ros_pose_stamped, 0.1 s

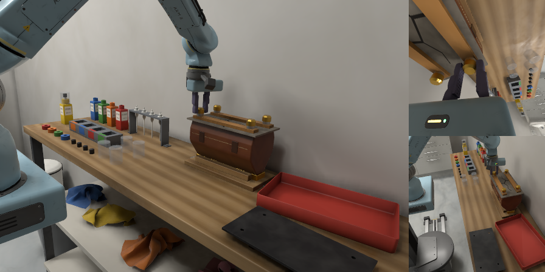R 585 -80 185, 0 0 -100, -97 24 0, 24. Base. Camera -27 -654 350, 72 63 -28, 67 -74 5
pose: {position: {x: 0.5851, y: -0.0805, z: 0.1849}, orientation: {x: 0.616, y: -0.788, z: 0.001, w: 0.002}}
gripper: {position: 0.0239}
base: {forward: 0.0000, left: 0.0000, turn_left: 0.000}

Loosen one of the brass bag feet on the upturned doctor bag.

pose: {position: {x: 0.5849, y: -0.0859, z: 0.1869}, orientation: {x: 0.783, y: -0.623, z: 0.002, w: 0.001}}
gripper: {position: 0.0000}
base: {forward: 0.0000, left: -0.0001, turn_left: 0.000}
